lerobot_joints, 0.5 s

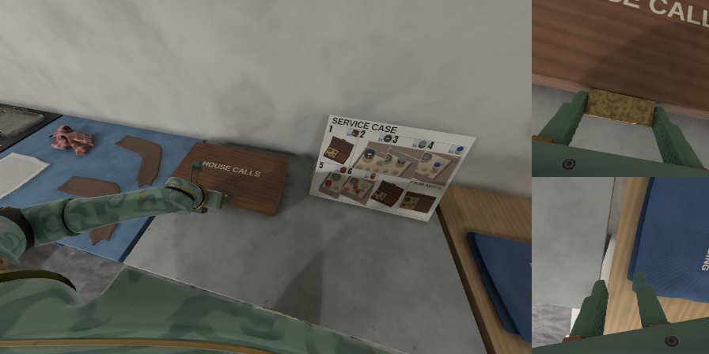R joints 8 104 -34 104 116 -66 1, 321 -548 151, -1 1 -100, 40 -92 -1, 29. L joints 25 60 -54 128 43 -83 89, 410 264 82, 54 -1 -84, 0 -100 0, 70. Torso joints 358. Base. Head 14 52. Camera 132 19 609, 60 16 -78, 25 -97 0
{"right_j1.pos": 7.8, "right_j2.pos": 104.0, "right_j3.pos": -34.3, "right_j4.pos": 103.7, "right_j5.pos": 116.0, "right_j6.pos": -65.8, "right_j7.pos": 0.7, "right_grip.pos": 27, "left_j1.pos": 25.0, "left_j2.pos": 59.8, "left_j3.pos": -53.6, "left_j4.pos": 128.4, "left_j5.pos": 43.3, "left_j6.pos": -83.1, "left_j7.pos": 88.9, "left_grip.pos": 64, "t1.pos": 358.5, "forward.pos": 0.0, "left.pos": 0.0, "turn_left.pos": 0.0, "pan.pos": 14.5, "tilt.pos": 51.5}

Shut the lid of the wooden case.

{"right_j1.pos": 7.8, "right_j2.pos": 104.0, "right_j3.pos": -34.3, "right_j4.pos": 103.7, "right_j5.pos": 116.0, "right_j6.pos": -65.8, "right_j7.pos": 0.7, "right_grip.pos": 27, "left_j1.pos": 25.2, "left_j2.pos": 59.8, "left_j3.pos": -53.6, "left_j4.pos": 128.4, "left_j5.pos": 44.1, "left_j6.pos": -83.4, "left_j7.pos": 88.8, "left_grip.pos": 83, "t1.pos": 358.5, "forward.pos": 0.0, "left.pos": 0.0, "turn_left.pos": 0.0, "pan.pos": 14.5, "tilt.pos": 51.4}
